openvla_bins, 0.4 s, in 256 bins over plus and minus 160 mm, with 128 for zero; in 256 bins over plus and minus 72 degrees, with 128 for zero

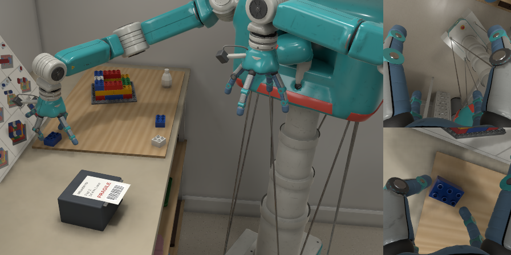R -418 12 1302, -16 80 57, 52 -42 74, 59, tips 0 -37 123, 96 0 109, 0 36 123, -96 0 108. L 147 -66 1000, -3 86 52, -83 -31 47, 126, tips 0 73 123, 73 0 123, 0 -73 123, -73 0 123. Base. Camera 1541, 4 -86 -51

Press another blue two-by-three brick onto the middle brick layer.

128 137 133 128 128 128 95 128 134 128 128 128 128 128 123 128 128 128 128 128 128 128 128 128 128 255 128 128 128 128 128 128 128 128 128 128 128 128 128 128 128
